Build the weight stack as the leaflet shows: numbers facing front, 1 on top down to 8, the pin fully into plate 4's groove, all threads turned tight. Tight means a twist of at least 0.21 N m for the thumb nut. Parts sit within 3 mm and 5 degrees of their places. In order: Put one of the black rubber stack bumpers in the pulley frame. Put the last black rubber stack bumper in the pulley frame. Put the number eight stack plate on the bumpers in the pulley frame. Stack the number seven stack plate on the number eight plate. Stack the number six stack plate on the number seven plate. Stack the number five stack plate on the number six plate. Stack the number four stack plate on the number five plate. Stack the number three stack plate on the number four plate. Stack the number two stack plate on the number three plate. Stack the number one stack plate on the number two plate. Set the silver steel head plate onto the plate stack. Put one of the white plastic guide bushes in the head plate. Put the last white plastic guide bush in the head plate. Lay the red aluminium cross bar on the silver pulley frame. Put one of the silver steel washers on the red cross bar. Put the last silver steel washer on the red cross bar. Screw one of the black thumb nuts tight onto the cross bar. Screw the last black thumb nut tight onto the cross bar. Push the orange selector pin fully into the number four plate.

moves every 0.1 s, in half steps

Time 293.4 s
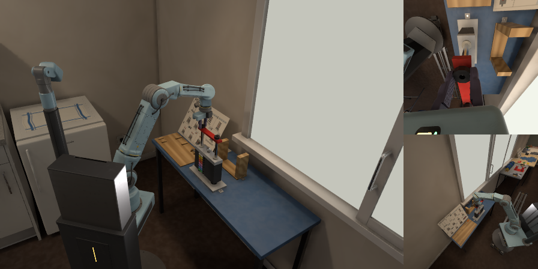C530 R510699612500600500573500568028e452633558

R502498499500526500500
R502498499500526500500
R502498499500526500500
R504498498500526500500
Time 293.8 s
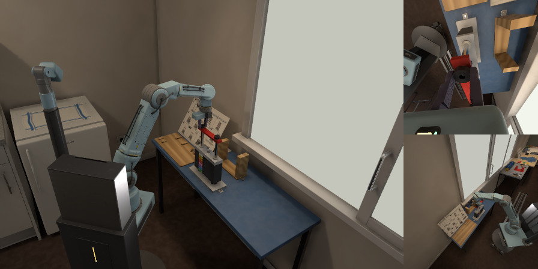C530 R510699612500600500583500557028e451633558

R501498497500526500500
R502498499500528500500
R502498499500528500500
R502498499500528500500
